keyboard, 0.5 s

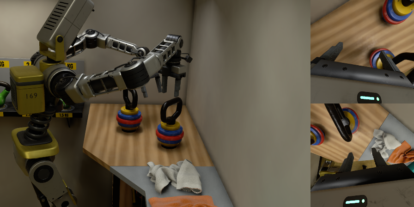R 92 510 1547, 0 100 0, 74 0 -67, 55. L 24 633 1892, 30 92 -23, -61 0 -79, 110. Base. Camera 813, 2 34 94, 100 -6 0

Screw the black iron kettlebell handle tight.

R> f2
